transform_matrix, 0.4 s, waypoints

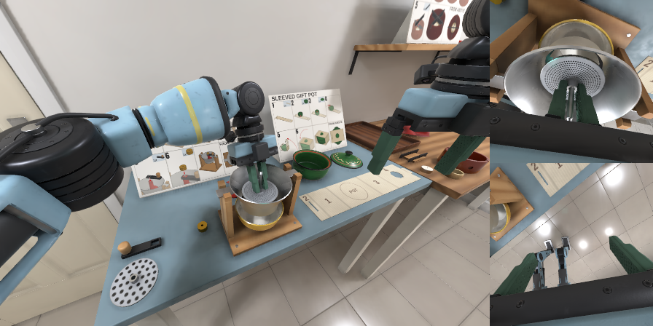R 462 -285 263, 0 0 -100, 0 -100 0, 110. L 547 -39 140, -32 -20 -93, 49 -87 2, 15. Head 0 34. Camera 228 0 428, 83 0 -56, 0 -100 0
right matrix: 1.000 0.000 0.001 0.462 0.000 -1.000 0.000 -0.285 0.001 0.000 -1.000 0.263; gripper: 0.110
left matrix: 0.811 0.492 -0.317 0.547 0.451 -0.870 -0.199 -0.039 -0.374 0.018 -0.927 0.140; gripper: 0.015
head: 0.001 0.596

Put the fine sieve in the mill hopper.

right matrix: 1.000 0.000 0.001 0.461 0.000 -1.000 0.000 -0.285 0.001 0.000 -1.000 0.263
left matrix: 0.811 0.492 -0.317 0.547 0.451 -0.870 -0.198 -0.038 -0.374 0.018 -0.927 0.114; gripper: 0.000
head: 0.003 0.594
